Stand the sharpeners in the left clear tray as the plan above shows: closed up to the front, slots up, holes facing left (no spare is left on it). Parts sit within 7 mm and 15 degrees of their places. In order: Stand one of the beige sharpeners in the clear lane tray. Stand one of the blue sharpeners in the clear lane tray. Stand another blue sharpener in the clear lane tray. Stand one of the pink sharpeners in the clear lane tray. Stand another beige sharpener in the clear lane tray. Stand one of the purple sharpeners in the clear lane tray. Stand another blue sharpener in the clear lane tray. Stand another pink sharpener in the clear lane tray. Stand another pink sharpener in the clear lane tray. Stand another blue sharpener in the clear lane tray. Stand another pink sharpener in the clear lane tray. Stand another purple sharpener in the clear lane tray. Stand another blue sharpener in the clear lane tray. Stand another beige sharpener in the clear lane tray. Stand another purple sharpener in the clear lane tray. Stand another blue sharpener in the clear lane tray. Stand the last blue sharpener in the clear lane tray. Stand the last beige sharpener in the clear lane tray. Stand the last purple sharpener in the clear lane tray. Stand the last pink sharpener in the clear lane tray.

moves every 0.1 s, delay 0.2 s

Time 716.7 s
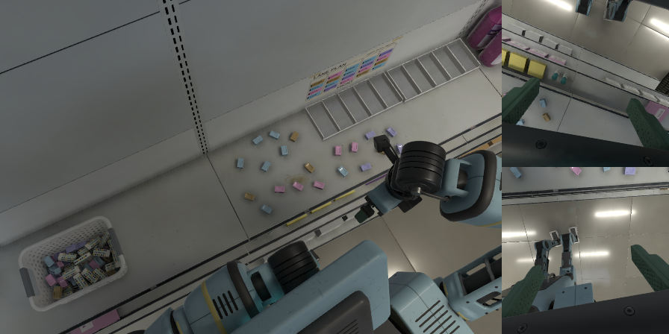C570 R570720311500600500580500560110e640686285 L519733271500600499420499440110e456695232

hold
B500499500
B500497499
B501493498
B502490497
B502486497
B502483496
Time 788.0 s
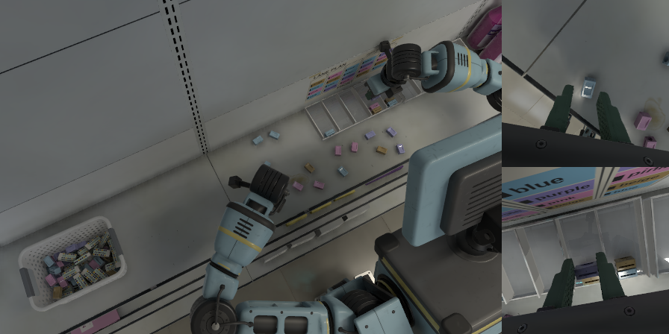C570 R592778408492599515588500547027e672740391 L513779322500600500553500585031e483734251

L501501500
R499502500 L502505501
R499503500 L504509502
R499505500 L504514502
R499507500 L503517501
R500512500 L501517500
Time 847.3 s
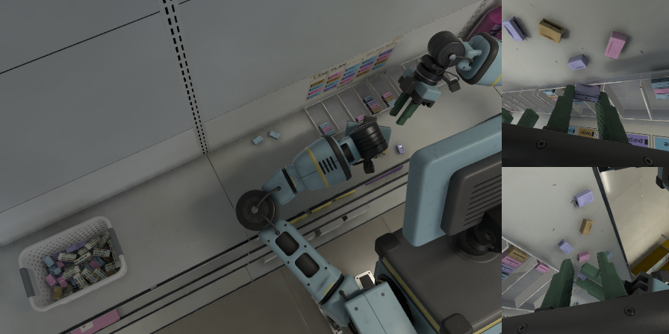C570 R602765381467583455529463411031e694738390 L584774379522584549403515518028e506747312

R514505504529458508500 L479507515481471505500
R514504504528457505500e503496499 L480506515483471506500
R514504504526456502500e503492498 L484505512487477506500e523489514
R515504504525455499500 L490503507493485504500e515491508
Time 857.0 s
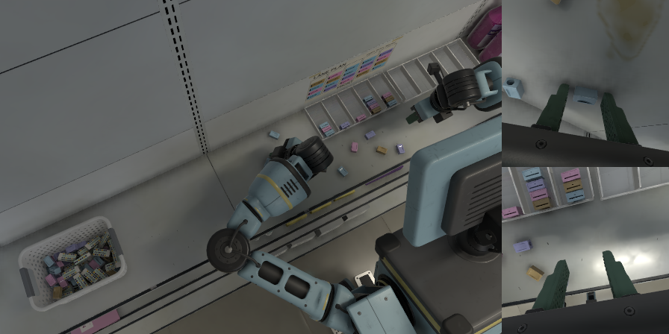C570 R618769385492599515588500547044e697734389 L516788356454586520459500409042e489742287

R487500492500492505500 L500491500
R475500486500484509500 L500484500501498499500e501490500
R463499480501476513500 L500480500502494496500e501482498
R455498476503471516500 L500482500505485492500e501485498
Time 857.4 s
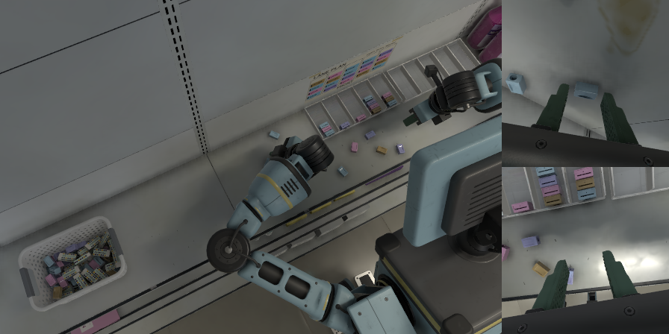C570 R614769383486598514584504554044e696734389 L516785356454587520460500409042e489741287

R453498474504470518500 L499490500508473486500e500495498
R453498474506471518500 L499498500510464481500e498503496
R453497474508472519500 L499501500510459480500
R453497474510473520500 L500501500508457481500
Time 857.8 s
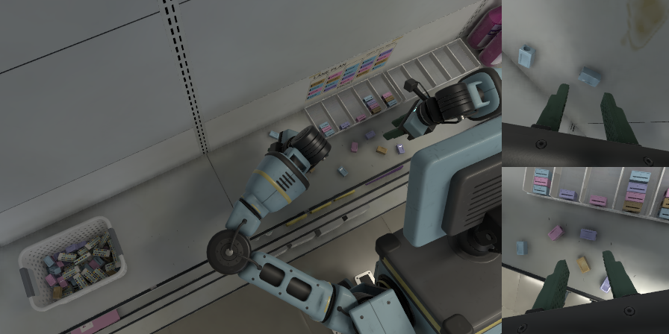C570 R595768373459591507552517584044e690739391 L516779356463591516489513401042e490736287

R453497474512474520500 L500501500505456481500
R457496476513477519500 L500500500503456482500
R463497479512481517500e483513500 L500501499501455483500
R474498485509486513500 L500500500499460486500
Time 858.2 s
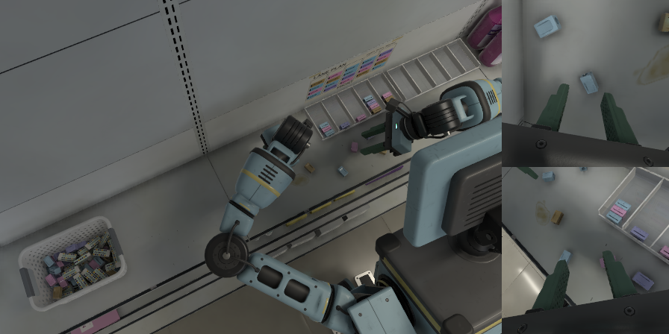C570 R576767362434575499511511599044e681746392 L516779356483598507554515417042e489739286

R487499492504493507500 L500500500498470490500
R496500498 L501500500499482494500
R500500500500500501500 L500500500500492498500
R500500500
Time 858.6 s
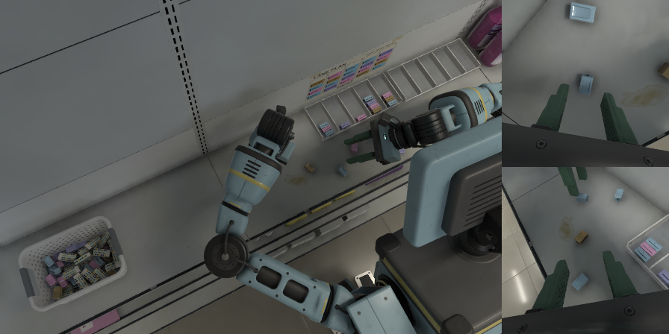C570 R566766356424564495493500600044e676750392 L516779356499600500590501456042e489741286

L500500500
hold
L500503500500500500489
L500508500
L500514500
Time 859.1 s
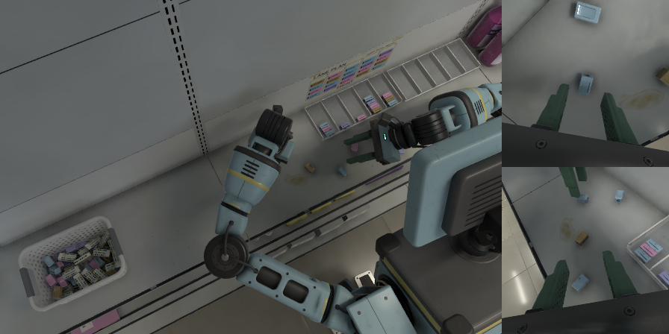C570 R566766356423564495493500600044e676750392 L516779356500600501591500460042e489741285

L501518501
L500517501e499504499
L500513500
L500507500
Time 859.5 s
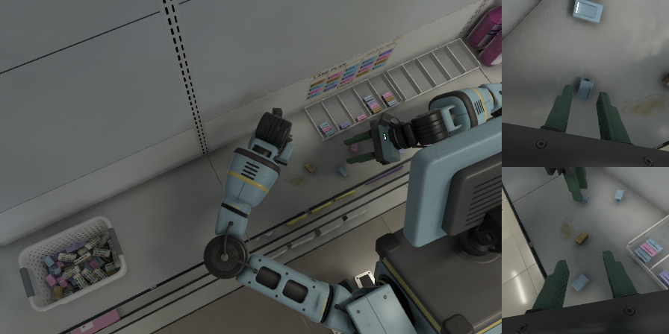C570 R566766356423564495493500600044e676750392 L516785356500600501592500460031e488744285

L500503500
hold
hold
hold
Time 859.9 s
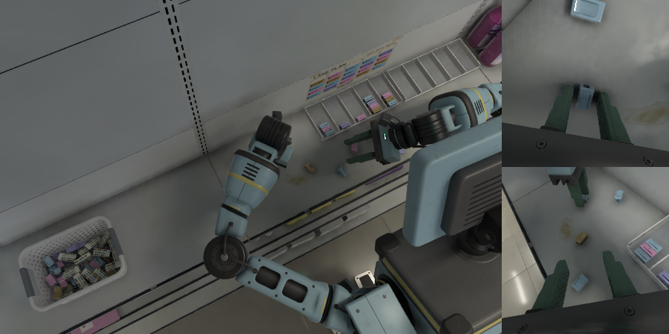C570 R566765356423564495493500600044e676751392 L516788356500600501591500460031e488745285

L500500500500499500483
hold
hold
hold
L500496500500500500496
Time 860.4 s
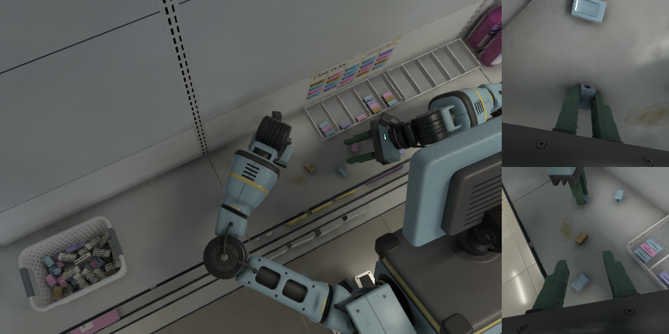C570 R566766356423564495493500600044e676751392 L516788356500600501592500460016e488745285

L500489500
L502481500500503499500
L506476500500508498500
L513479500501519494500
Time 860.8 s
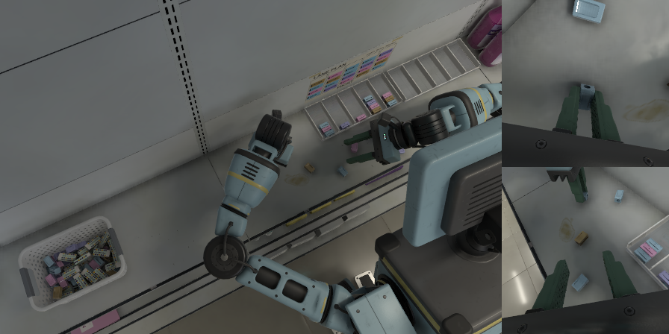C570 R566766356423564495493500600044e676751392 L516785356500600501592500460016e488744285

L521487501503533490500
L527495501506542487500
L529498501508546486500
L530498500511547486500e500510500
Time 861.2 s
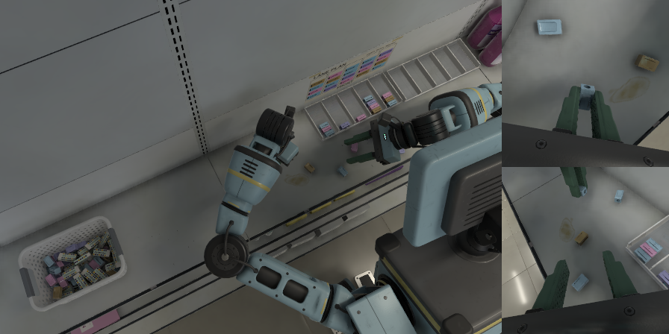C570 R566766356423564495493500600044e676751392 L523778356511599502571493430016e489742286

L530498501514547486500
L530497501517546486500
L530498500519545486500
L530497500522543487500
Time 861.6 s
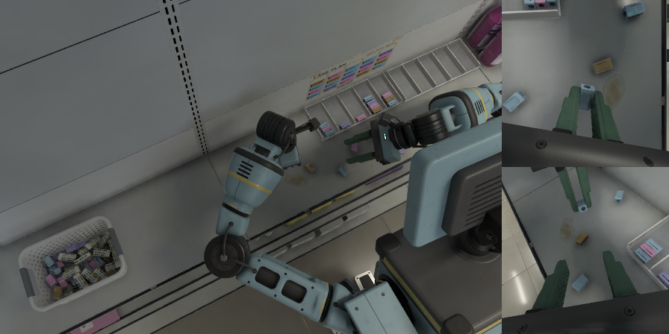C570 R566765356423564495493500600044e676750392 L536777356534594503509500400016e489747286

L530497501524542487500
L530497501526541487500
L530497501529539487500e504520503
L529496501531537488500e504520502
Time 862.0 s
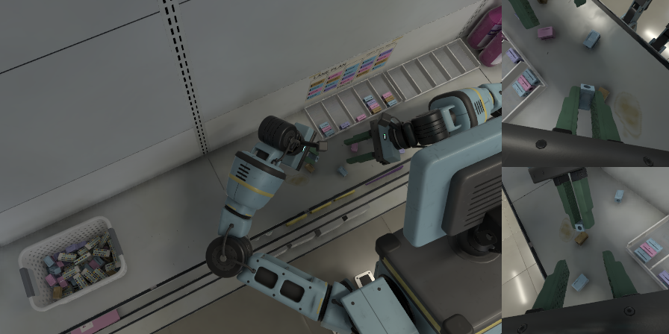C570 R566766356423564495493500600044e676750392 L549776356555584504452535419016e490755287

R498501500 L528496500532535488500
R494505499 L524497500528529490500
R487511499 L516498500520520493500
R485513499 L509498500512511496500
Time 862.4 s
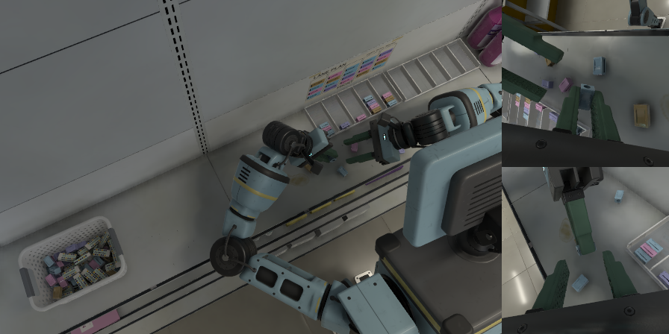C570 R566766356423564495493500600044e675751392 L561774356572569505434571476016e492764289

R487511499 L503499500505504498500
R491507499 L501500500
R496504500
hold
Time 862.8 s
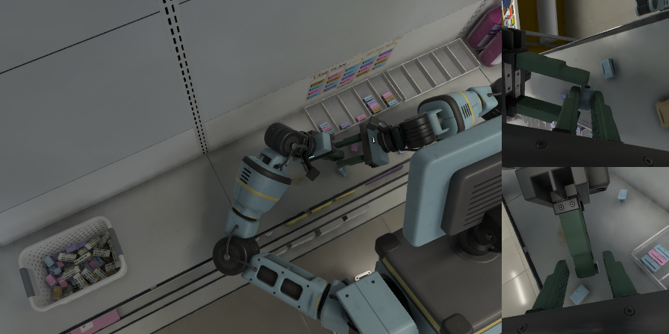C570 R560771356423564495493500600044e671753391 L564773356577564504436577497016e493769290

hold
hold
R500500500500500500481
hold
hold
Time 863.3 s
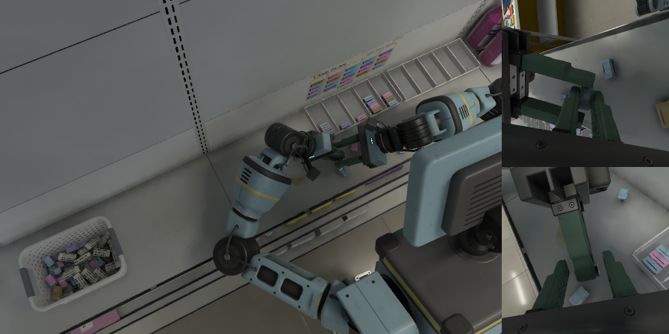C570 R560771356423564495493500600044e670754391 L564773356576564504436577496016e493769290

hold
hold
R500500500500500500495
hold
hold
L500500500500500500515
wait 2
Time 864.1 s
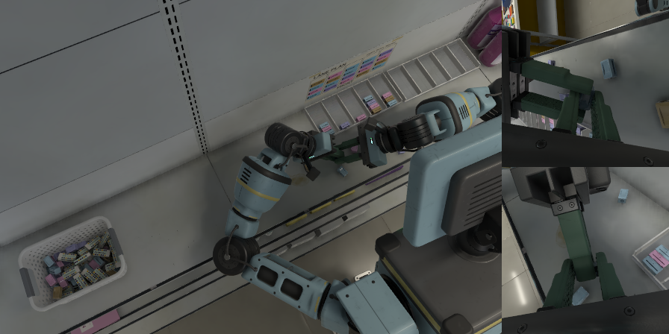C570 R560771356423564495493500600028e670754391 L564773356576564504436577496016e493769290

hold
L496497499
L490492499
L483485499
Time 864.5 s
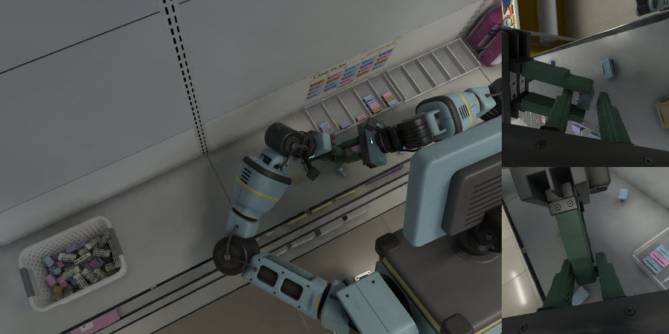C570 R560771356423564495493500600027e670754391 L564773356576564504436577496031e493769290

L476479498500500501500
R501500504498503497500 L477481497501498505500
R502502511495508492500 L485489496502496510500
R504504519491514487500 L495497496503495515500
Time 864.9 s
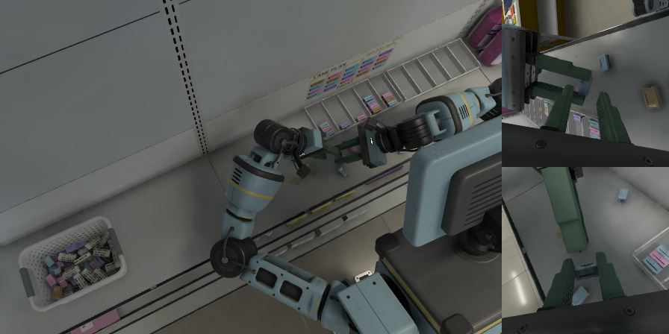C570 R560771356424564495494501600027e670754391 L556766356575565505435576496031e492766288

R506506527488520483500 L500502496503494519500
R508506532487525480500 L502504496504493520500
R508506533488527479500 L503504496504493520500
R508505532490528480500 L502504495504493520500e500480504
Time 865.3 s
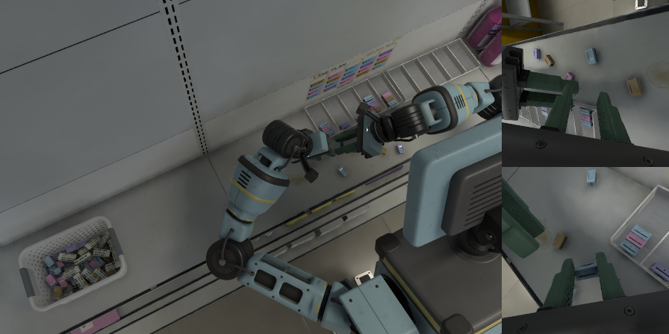C570 R562773365438578501519514597027e667750391 L554765354557581514419559493031e490759287

R508505533493529481500 L502503495504493520500
R509505533495530482500 L502502495504492520500
R509505533496531482500 L503502496504492520500
R508504529498528484500 L502502496503494517500
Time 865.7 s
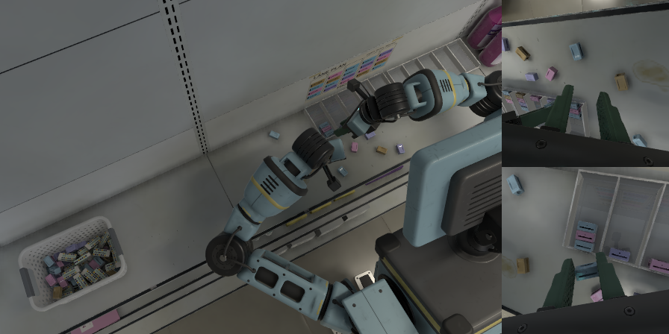C570 R565776380466594509561515577027e659742390 L555767352529592524406533487031e490751289

R505502522500521489500 L501501497502496512500
R503501513501513493500 L500500498501498507500
L500500499501499503500
hold
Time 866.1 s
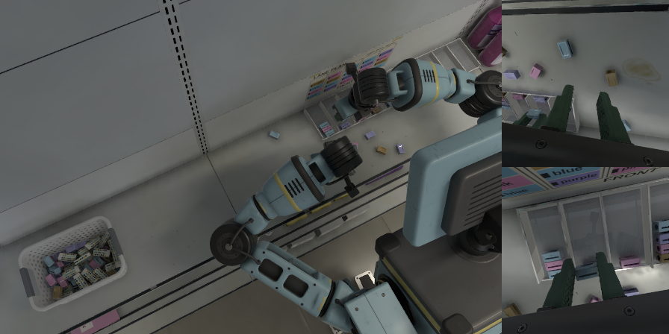C570 R568778391490598514587502549027e650737387 L555768351506595530403512480031e492745294

hold
hold
R500504501
R500509502
R500514501
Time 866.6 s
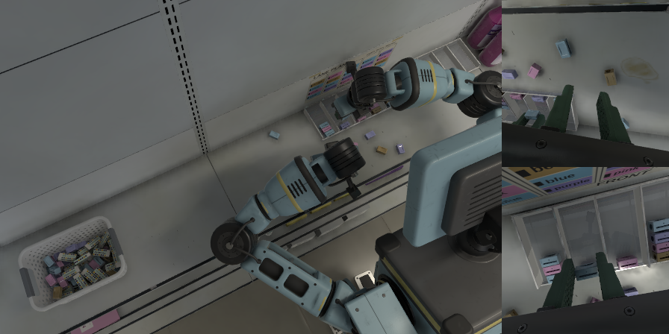C570 R568778391492598515588500547027e649737386 L555768350505595531403511480031e493744294

R500517500
R500517499
R501516499
R501511500
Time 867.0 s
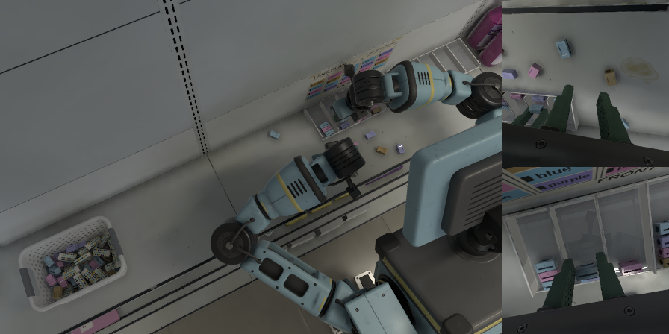C570 R568783392492598515588500548027e649740387 L555768350505595531403511480031e493744294

R500506500
hold
hold
hold
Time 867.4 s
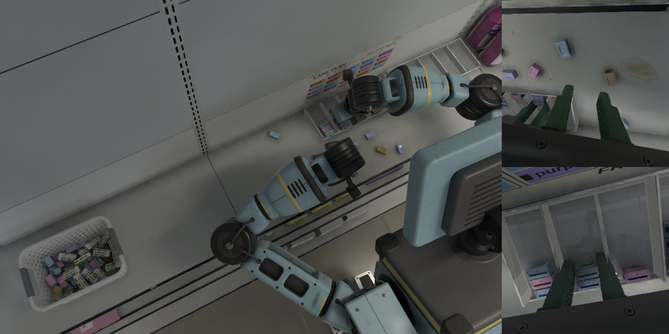C570 R568787392491598515588500548028e650742387 L555768350505595531403511480031e493744294

R500500500
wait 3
R500500500500500500510
R500500500500500500503
hold
hold
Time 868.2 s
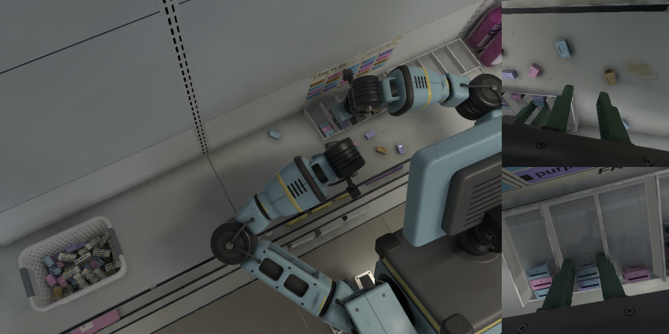C570 R568787392492598515588500548033e650742387 L555768350505595531403511480031e493744294

hold
hold
R500494500 L488500494496493501513e497494494
R500486499 L477501488492486503500e494483487
R499475499 L469501484490482504500e493474481
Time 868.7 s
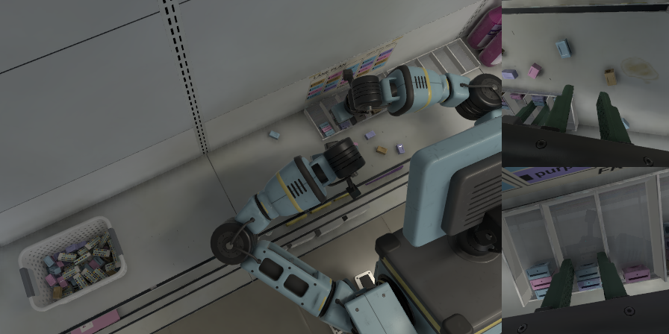C570 R569787392492599515588500548030e650742387 L555768350504595530403511479031e493744294

R501471498500502500500 L470501484490483505500e494473481
R505476496498512501500 L480499490494489503500e497481487
R510486493497523502500 L493500496e499489493
R515495488495536503500
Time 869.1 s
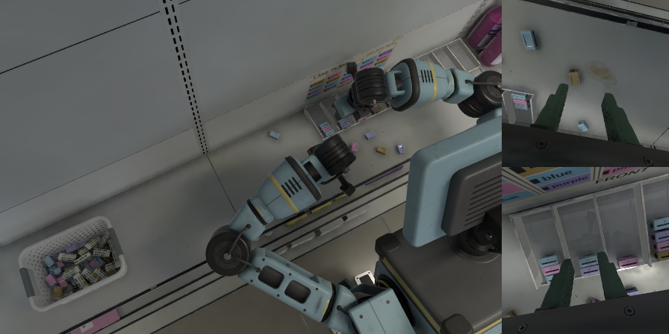C570 R569777391492598515589501545030e649737386 L543768344493598517410501456044e490735287

R519500484494546504500
R521503482494551504500e517499505
R521503483494552504500e522482503
R521503482494553503500e522466499
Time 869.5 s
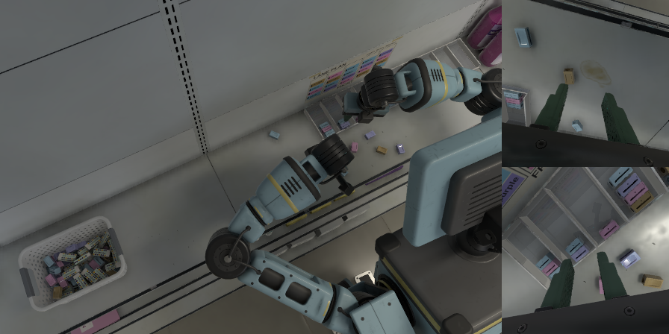C570 R576775385494599511599507490030e653736387 L542768344492598516411500454044e490732285

R521503482494553502500e521473499 L500500500500499500500
R521503482495553502500
R521503483495553501500
R521502483496553500500
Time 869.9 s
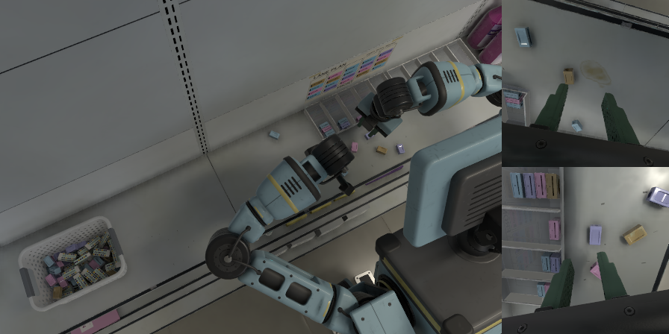C570 R585777378497600507563507423030e662726388 L542768344492598516411500454044e490732285

R522503482496554500500
R519503484497548500500e516493500
R515502487497537499500e510493499
R509501492498523499500e506495499
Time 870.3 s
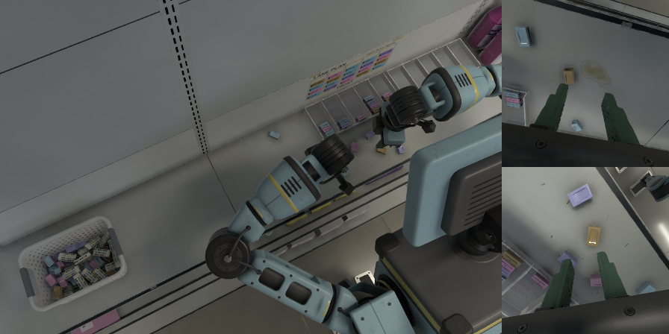C570 R594778370499600502490502400030e669725388 L542768344492598516411500454044e490732286

R503500497499510500500
hold
hold
R500501500
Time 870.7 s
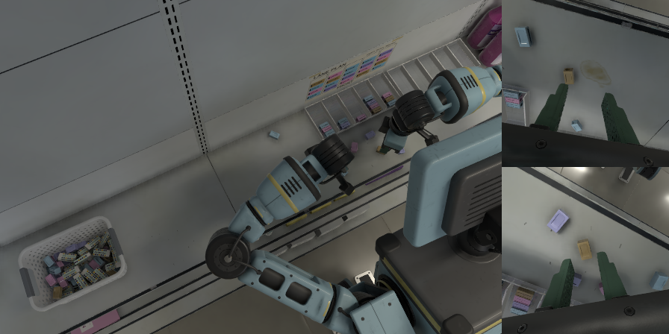C570 R597778367500600500463500407030e672722388 L542768344492598516411500454044e490732285

R500506500
R501512500
R501518500
R501521500
R500518500
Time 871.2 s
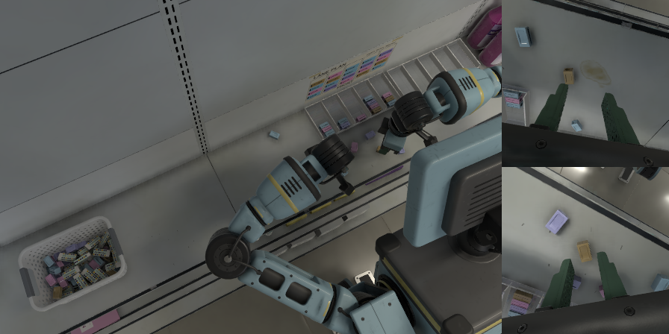C570 R597781367500600500463500407030e672724388 L542768344492598516411500454044e490732285

R500512500
R500506500
hold
hold
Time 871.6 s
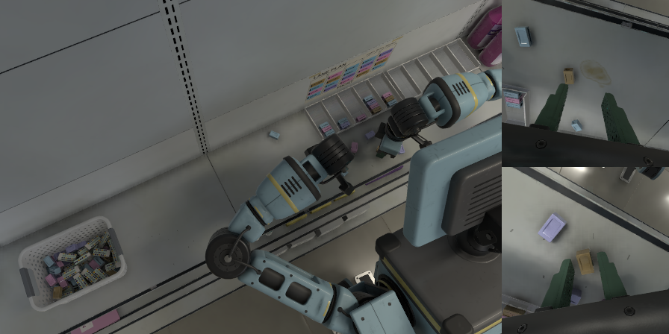C570 R597788367500600500463500407030e672728389 L542768344492598516411500454044e490732285

R500500500500500500483
hold
hold
hold
R500498500500500500496
